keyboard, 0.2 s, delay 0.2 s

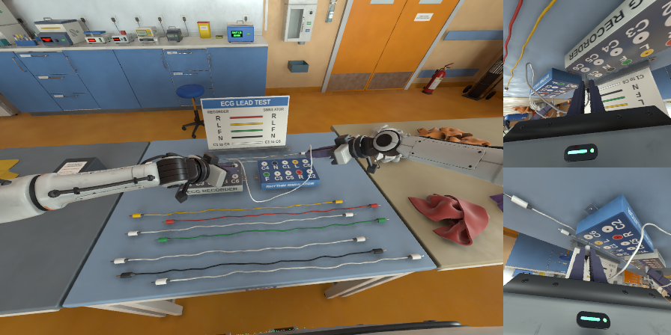R 236 444 510, -53 63 56, -73 0 -68, 11. L -71 445 424, 42 64 64, -84 0 55, 11. Base. Head -4 46. Camera 535, 0 72 70, 100 0 0

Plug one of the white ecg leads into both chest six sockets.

R> f7 x11 L> f7 x11
